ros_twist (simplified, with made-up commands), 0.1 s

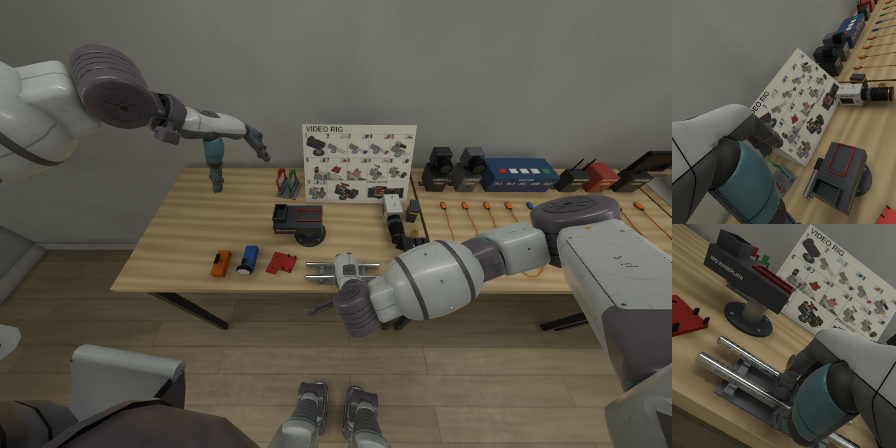R 388 27 28, 18 2 -98, 97 14 18, 8, tips 22 45 152, 34 74 154, 9 74 154. L 498 303 348, 2 0 -100, -87 50 -2, 119, tips 21 14 152, 30 -130 154, 6 -130 154. Base. Head 8 54. Camera 101 10 717, 58 8 -81, 14 -99 0

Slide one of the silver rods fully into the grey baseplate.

right_twist: {linear: {x: 0.000, y: 0.000, z: 0.050}, angular: {x: 0.00, y: 0.00, z: 0.00}}
right_gripper: {position: 0.000}
right_thumb: {thumb_x: 0.000, thumb_y: 0.000, thumb_z: 0.000}
right_index: {index_x: 0.000, index_y: 0.000, index_z: 0.000}
right_middle: {middle_x: 0.000, middle_y: 0.000, middle_z: 0.000}
left_twist: {linear: {x: 0.000, y: 0.000, z: 0.000}, angular: {x: 0.00, y: 0.00, z: 0.00}}
left_gripper: {position: 0.119}
left_thumb: {thumb_x: 0.000, thumb_y: 0.000, thumb_z: 0.000}
left_index: {index_x: 0.000, index_y: 0.000, index_z: 0.000}
left_middle: {middle_x: 0.000, middle_y: 0.000, middle_z: 0.000}
cmd_vel: {linear: {x: 0.000, y: 0.000}, angular: {z: 0.00}}
head: {pan: 0.00, tilt: 0.00}
